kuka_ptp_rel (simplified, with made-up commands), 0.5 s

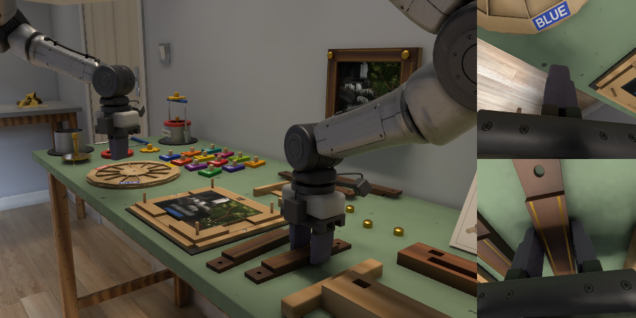R joints -17 54 -44 120 22 -69 81, 167 -291 17, -1 0 -100, -44 -90 0, 36. L joints 46 55 -99 125 42 -71 80, 280 230 99, 0 0 -100, 0 -100 0, 0. Torso joints 511. Base. Camera -458 -497 325, 85 47 -23, 48 -88 0

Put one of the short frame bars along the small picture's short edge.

R: PTP_REL {A1 -0.22, A2 0.69, A3 0.32, A4 1.29, A5 0.28, A6 -0.65, A7 0.38}
R: GRIP(20.0)
L: PTP_REL {A1 -0.02, A2 -0.07, A3 0.01, A4 -0.02, A5 -0.02, A6 -0.01, A7 0.04}
